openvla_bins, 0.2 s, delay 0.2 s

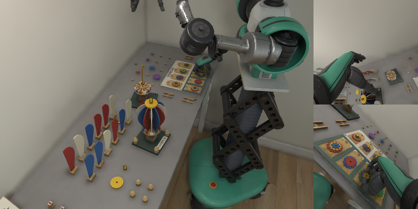R 279 -184 1625, 1 77 63, -99 -8 10, 10, tips 17 29 107, 18 63 108, 7 45 63, -10 42 56, -22 41 51. L -35 -405 1083, 0 74 67, 99 8 -8, 96, tips 15 12 123, 21 -106 124, 4 -106 125, -13 -107 122, -28 -104 102. Base. Camera 975, 0 -74 -68

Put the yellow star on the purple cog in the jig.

128 128 128 128 128 128 32 128 126 129 128 131 129 128 128 128 128 128 128 128 128 128 128 128 128 128 128 128 255 128 128 128 128 128 128 128 128 128 128 128 128 128 128 128 128 128 128
